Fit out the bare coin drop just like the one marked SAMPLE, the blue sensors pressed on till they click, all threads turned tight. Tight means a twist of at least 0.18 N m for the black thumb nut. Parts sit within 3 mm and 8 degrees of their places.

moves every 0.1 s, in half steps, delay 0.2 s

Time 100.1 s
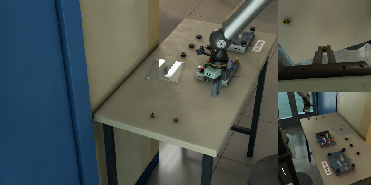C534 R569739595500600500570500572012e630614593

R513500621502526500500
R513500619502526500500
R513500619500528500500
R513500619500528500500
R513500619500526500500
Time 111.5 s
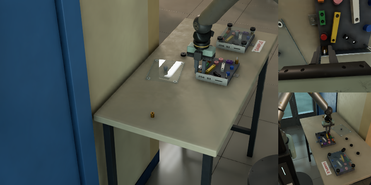C534 R562754656500600500589500455019e604630610

R467440456
R439482421
R426502406
R428502406502502500500
R426500406
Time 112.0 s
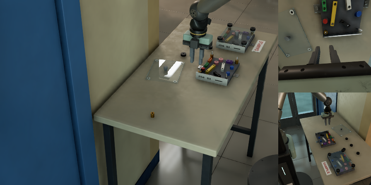C534 R557738650499600500589500455026e611624602

R426502404
R428502406498500500500
R428500406
R426500406
R428502406500502500500
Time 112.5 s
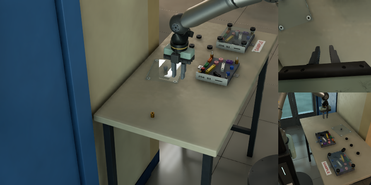C534 R536738623500600501589500454026e607635590

R428506406
R433516412
R448542433
R465564458
R481560481
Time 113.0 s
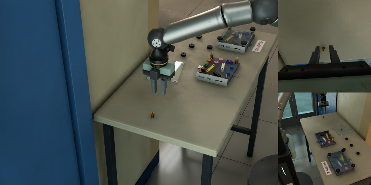C534 R516739597501600501588499453026e599651583

R494542494
R500520500
hold
hold
hold
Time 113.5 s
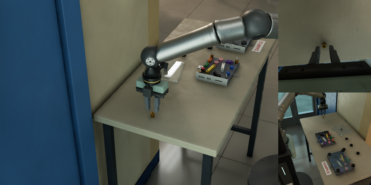C534 R510752588501600500588500453026e594662582

R500516500
R500530502
R500532502
R500526500
R500516500
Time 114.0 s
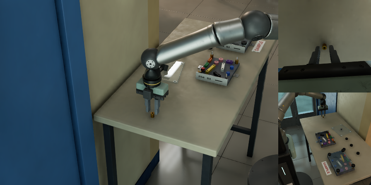C534 R510756589500600500588500453026e593664582

hold
hold
R500500500500502500474
hold
hold
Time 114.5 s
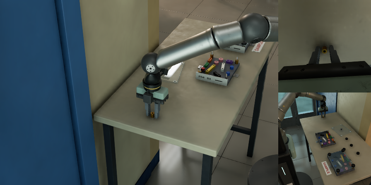C534 R510759589500600500588500453026e593666582

hold
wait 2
R500476500
R502450502
R515424511e526448494
R531412520500498500500e536428494
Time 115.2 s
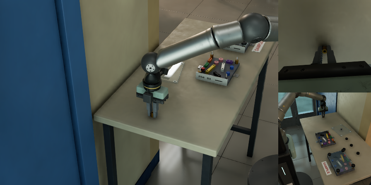C534 R510758589500600500588500452012e593665582

R556430539e546416495
R580462557e552416497
R592484565
R596496566
R596500566
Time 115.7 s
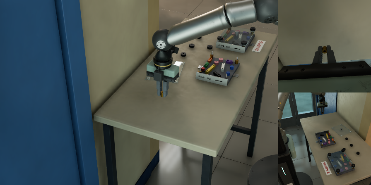C534 R522740597499600500588500453012e603645581

R598500568
R598500568500498500500
R596500566
R596500568
R596500568502500498500
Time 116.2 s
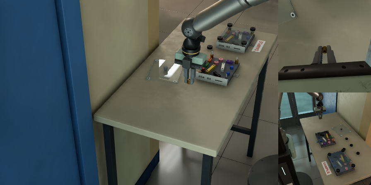C534 R549739616499600499589501454012e616626587

R596500568
R594502567500498498500
R586504559
R573506552
R550512535
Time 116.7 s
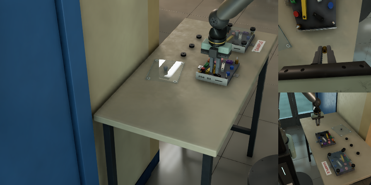C534 R576739635500600500589500455012e626614598

R527516520
R511512509
hold
R500500500
hold
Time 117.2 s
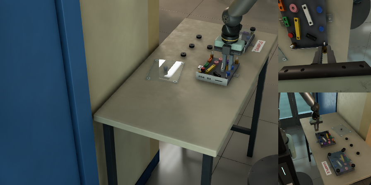C534 R588742643500600500589500455012e627611605

R500502500
R500516500
R500530500
R500528500
R500522500
R500526500
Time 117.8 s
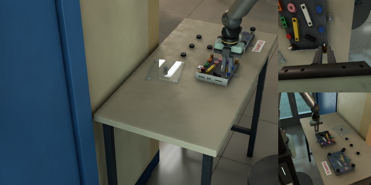C534 R588746643500600500589500455012e624613606

R500534500
R500536500
R500530500
R500516500
R500504500
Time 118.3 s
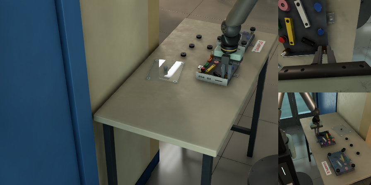C534 R588754643500600500589500455012e617618608

hold
hold
R500502500500500500510
R500502500500500500507
hold
hold
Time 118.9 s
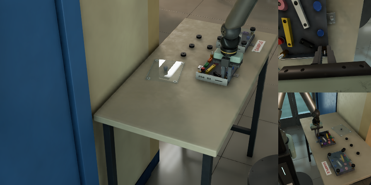C534 R588756643500600500589500455022e616619609

R500486500
R500462500
R490436503500492500500
R475416512500478500500
R445426525500456500511
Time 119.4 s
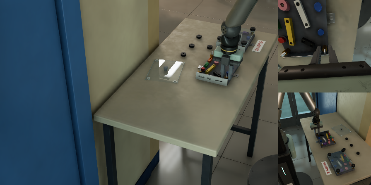C534 R588752643500600500589500455019e619617607

R414460539500430500500
R391488549502414500500
R385498551502410500500
R387500549500408500500
R387502549500408500500
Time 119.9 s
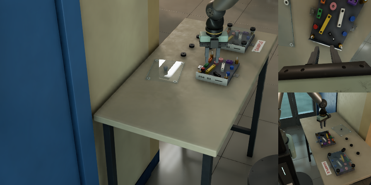C534 R570738652500600500600500505030e620615611

R387502551500410500500
R385504551500410500500
R398522544498420502500
R424550533498438502500
R451560521500460502500
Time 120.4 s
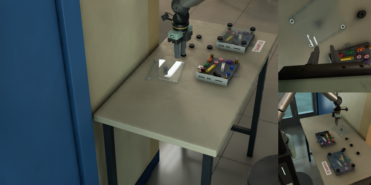C534 R538738666501600500559499581030e602630626

R476552507500482502500
R496534502
hold
R500504498
hold
